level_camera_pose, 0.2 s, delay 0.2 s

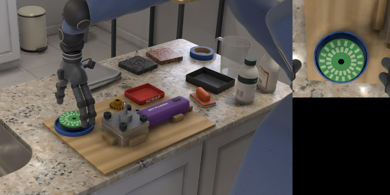R -204 793 1385, -1 100 0, 64 0 -77, 148, tips 0 -86 176, 15 84 178, -15 85 178. Base. Camera 1784, 2 47 88, 100 -4 0
R449698596499600500564500423148t500500500i500500500m500500500 B500500500

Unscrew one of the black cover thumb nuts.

R454687595500600499493499400118t500515500i500482500m500481500
